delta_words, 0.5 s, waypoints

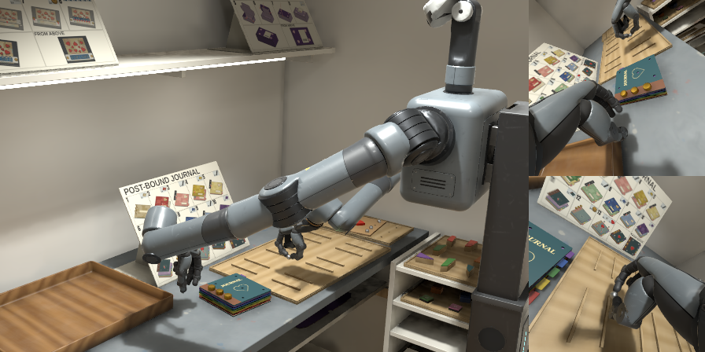R 94 731 1729, -3 100 3, -61 -4 79, 2, tips 17 32 107, 25 56 109, 6 45 65, -13 42 58. L -176 722 1520, 0 100 0, -37 0 -93, 29, tips 17 -24 124, 26 -70 125, 6 -70 124, -13 -40 67. Base. Camera 806, 1 27 96, 100 -3 0

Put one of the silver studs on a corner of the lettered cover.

R left 100 down 2 near 138 ccw 10 close 2t501504499i500496498m500500500r500500500 L right 0 open 1t500500500i501499500m500500501r500500499 B500500500
